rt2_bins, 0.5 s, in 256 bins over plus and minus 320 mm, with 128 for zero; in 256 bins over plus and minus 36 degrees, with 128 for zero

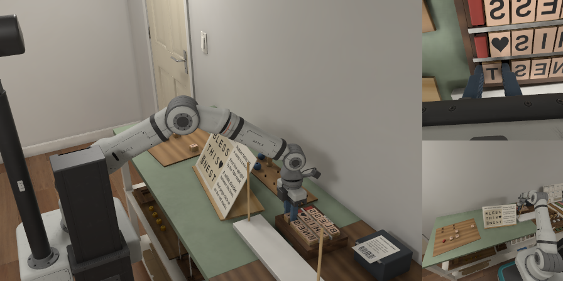R -207 -628 57, -1 1 -100, -100 4 1, 27. Base. Camera -1207 73 978, 82 -35 -46, -42 -91 -5

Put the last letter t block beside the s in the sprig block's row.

0 128 128 127 128 128 128 157 128 128 128
